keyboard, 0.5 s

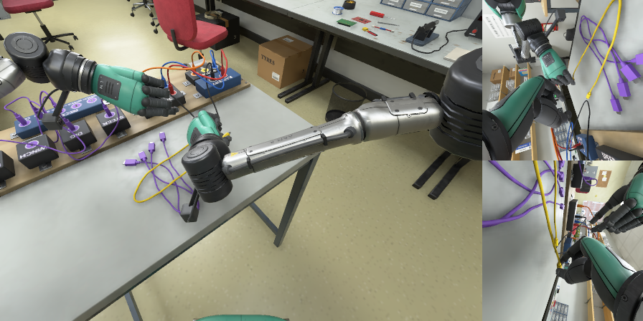R -43 356 364, 47 56 68, -80 -6 60, 0, tips 13 36 125, 16 58 126, 7 45 62, -10 43 56, -22 42 51. L -163 292 397, 53 60 60, -77 4 64, 13, tips 15 -27 124, 15 -67 125, 6 -43 74, -10 -41 66, -21 -39 60. Base. Head 0 40. Camera 398, 0 77 64, 100 0 0

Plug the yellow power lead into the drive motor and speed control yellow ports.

R> d26 r1 s20 x1 thumb 0 1 -1 index -1 1 0 L> d52 f54 w8 x1
